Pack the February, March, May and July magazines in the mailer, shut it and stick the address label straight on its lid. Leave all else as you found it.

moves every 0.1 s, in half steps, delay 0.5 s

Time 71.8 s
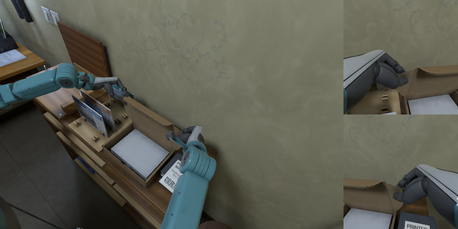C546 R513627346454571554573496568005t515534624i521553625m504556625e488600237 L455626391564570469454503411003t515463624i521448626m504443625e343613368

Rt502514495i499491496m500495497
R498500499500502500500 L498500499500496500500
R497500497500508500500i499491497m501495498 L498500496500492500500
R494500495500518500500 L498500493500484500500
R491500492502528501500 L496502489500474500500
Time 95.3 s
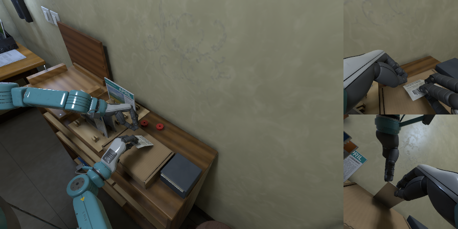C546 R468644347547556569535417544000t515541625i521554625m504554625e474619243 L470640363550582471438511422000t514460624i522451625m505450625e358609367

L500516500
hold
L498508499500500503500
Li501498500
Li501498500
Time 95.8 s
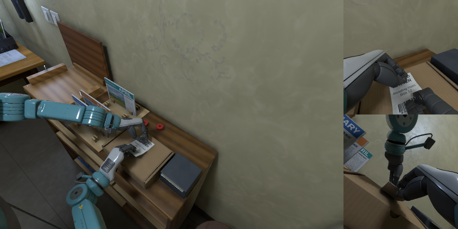C546 R466653344547555569535417544000t515541625i521554625m504554625e471622242 L478655358547582469437507422000t514460624i522451625m505450625e366614360

hold
Li500498500
Li500498500
R502500501 Li500498500
hold
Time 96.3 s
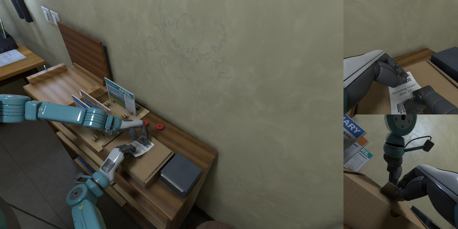C546 R465653344547556569535417544000t515541625i521554625m504554625e471622242 L478656358547583469437507422000t514460624i522451625m505451624e367615359

hold
hold
Rt500501500i500499500 L497510500
R501498498t500499500i500499500m500499500 L497512500
Ri500501500m500501500
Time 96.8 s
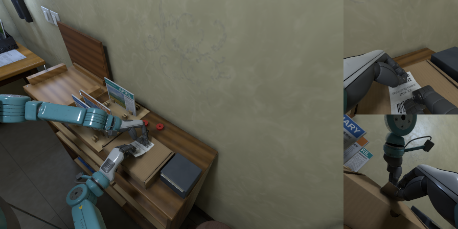C546 R466653344547556569535417544000t515541624i521554625m504554625e471622242 L478656358547583470437507422000t514460624i522451625m505451624e367615359

R500498500t500498500i500502500m500502500
R498496499t500498500i500503500m500504500 L497512500m499500501
R497496497t500497500i500504500m500504500
R498496496t500491499i500509500m500508500
R495496496t500488499i500509500m500508500 Lm500499501
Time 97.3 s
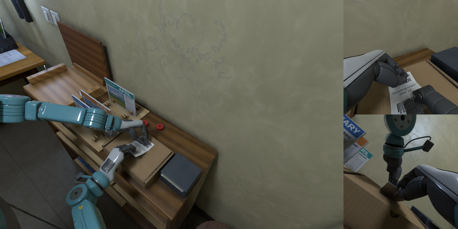C546 R466653344547556569535417544000t515540625i521554625m504554625e471622242 L478656358548582469437507422000t514460624i522451625m505451624e367615359

R495496496t499489498
R495496496t499492498
R494498495 Lt500496498
R494498495t499499499
R494498495t499501500
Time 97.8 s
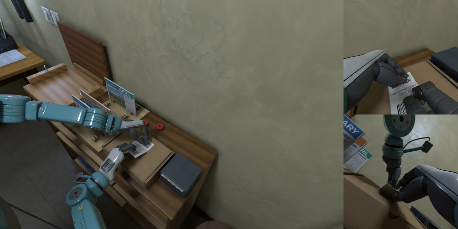C546 R466652344547556569535417544013t516533625i521561625m504561625e471622241 L478656358548582469437507422000t514460624i522451625m504453623e367615359

R494498495t499502500
R494498495t499503501
R494498495
R494500495t500503500
Rt500503500 Lt500496499
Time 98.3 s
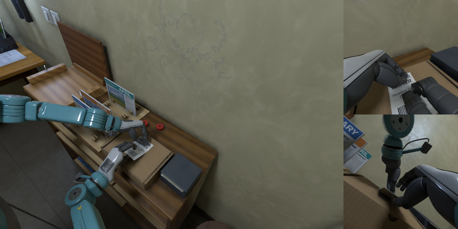C546 R465652343547555569534417543027t515523623i521565625m504565625e471622241 L478656358547583469437507422000t514461624i522452625m504454622e367615359

R498500499t501502500
hold
hold
Li500498500
hold
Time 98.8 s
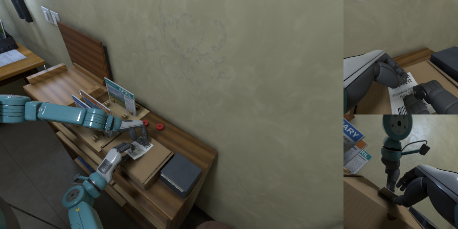C546 R464651342547555569534417544023t515527624i521565625m504565625e471622240 L478656358547583469437507422000t514461624i522452625m504454622e367615359

R500500500
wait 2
R494498492t500497500i500503500m500504500
R487494481t500491500i500509500m500509500 L499508502
R483484465e508498481 L496496499e496494507
R481474451e517494470 L491484492e492492509
R489460439499498502500 L483480480e484502507
R504454430499494507500 L474484465e476510504
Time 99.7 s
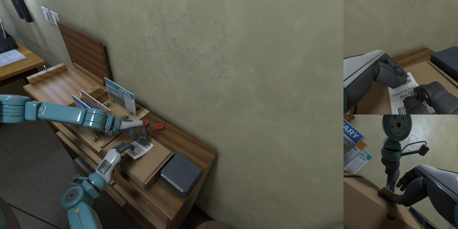C546 R464651342547556569535417544022t515528624i521565625m504565625e472622240 L478656358547583469437507422000t514461624i521452625m504454622e367615359

R531452429499488517500 L471500463e474516499
R551456433498482524500 L474512468e478518495
R562456435497478529500 L484522482e485514493
R564456436497476529500 L495526493e494510492
R557460441497478526500 L498518499e499506494
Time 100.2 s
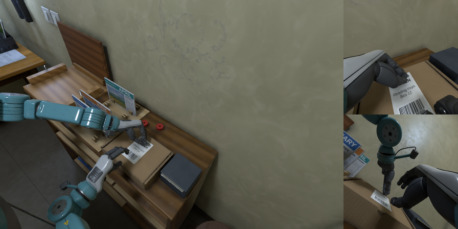C546 R460645331546556569535417544039t515520624i522574625m504574625e475621233 L476654356547583469437507422000t514461624i521452625m504451625e365614360

R550468450496482523500 L498514499e500504497
R529482472498490514500 L498514499
R511494491
hold
hold
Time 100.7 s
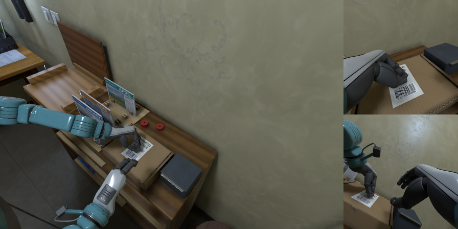C546 R471633313521565573543427553040t515519624i521574625m504574625e488600205 L471656350548583470438507422000t514461624i521452625m504452624e361618359

Lm500499501
L497510497
L497500497
L495488493
L486480483
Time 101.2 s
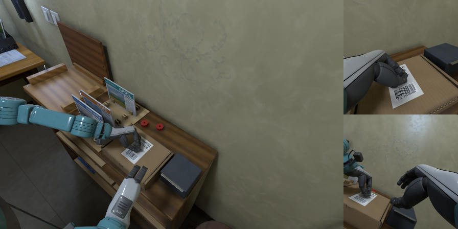C546 R477628306508568573546433558040t515519624i521574625m504574625e488590193 L471656350548583470437508422000t514461624i521452625m504452623e361618359

L476482469
L473500467
L479512472
L487524484
L495526493e495506496
L498518499
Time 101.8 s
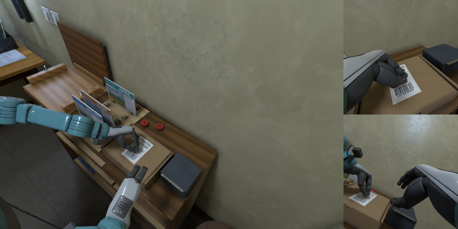C546 R477629306508568573546433558040t515519624i521574625m504574625e488590193 L469654347547583470437507422000t513461624i521452625m504451624e360618360

hold
Lt501497498
L498514499
hold
hold
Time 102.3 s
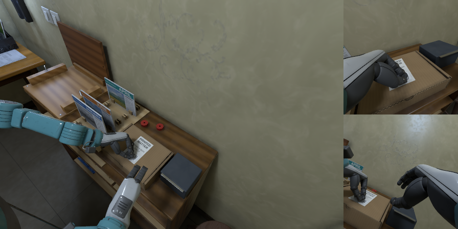C546 R477628306508568573546433558040t515519624i521574625m504574625e488590193 L465657342548582470437507422000t513461624i521452625m504452624e356621358

hold
L497500500t500499500i501494501m500496502
L494484501t500511501i502485503m500490502
L488458505503498497500t500524501i503471502m499472503
L477432509508500494500t501526500i501470500m500472501
L459420515513500490500t501518500i499479498m500480500e462476530
L446416520517500486500t501508500i498490498e448474534
L444422521518500484500t500502500
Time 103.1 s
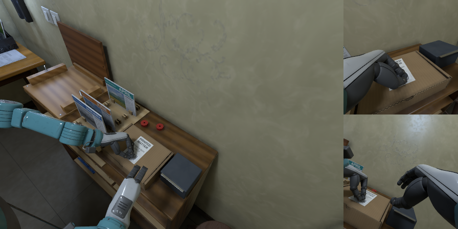C546 R477629306508568573546433558040t515519624i521574625m504574625e488590193 L465656342547583469437507422000t514462623i522451625m505450624e356621359

L449434517517500486500i499500499
L467454511512500492500t500499500
L482476506507500495500
L493490505t500499500
hold
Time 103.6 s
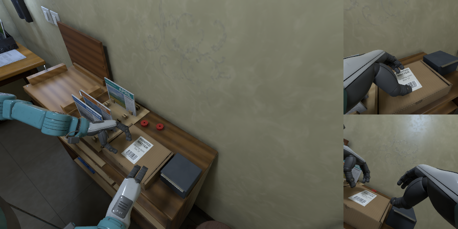C546 R477629306508568573546433557040t515519624i521574625m504574625e488590193 L457639345553581477439519423052t515488624i522420626m504421626e348617365

Lt501498500i500501500
hold
hold
hold
hold
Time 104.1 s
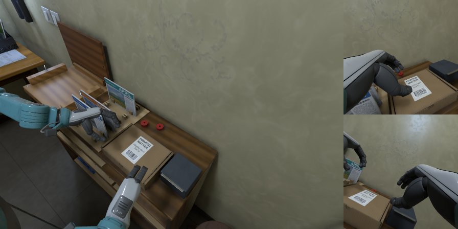C546 R477629306508568573546433558040t515519624i521574625m504574625e488590193 L449628349560579485441531425052t515487624i521420625m504421626e340614368

hold
hold
hold
hold
hold
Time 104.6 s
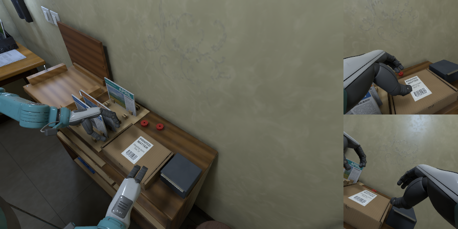C546 R477629306508568573546433558040t515519624i521574625m504574625e488590193 L449629349560579485441531425050t515486624i521421625m504421626e340614368

hold
hold
hold
hold
hold
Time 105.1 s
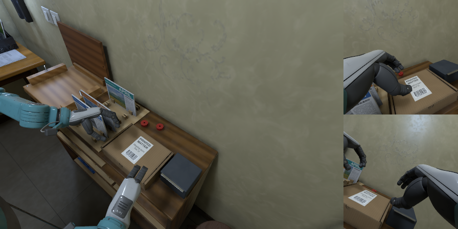C546 R477629306508568573546433558040t515519624i521574625m504574625e488590193 L449629349560579485441531425050t515486624i521421625m504421626e340614368

done
